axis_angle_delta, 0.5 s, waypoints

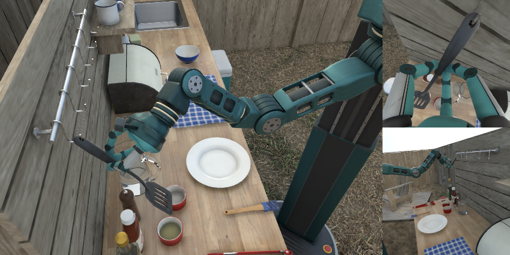R 687 -410 464, 53 -56 -64, -76 -65 -5, 9, tips 0 -27 152, 6 4 152, -5 3 152. Camera 932 1 996, -57 -43 -70, -59 80 -1

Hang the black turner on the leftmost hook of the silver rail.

position: 1.8 -2.7 -1.8; rotation: -0.79 -0.60 0.14 20.6; gripper: 1.9; thumb: 0.1 2.8 -1.4; index: -2.9 -1.7 -2.6; middle: 2.2 -2.2 -2.2
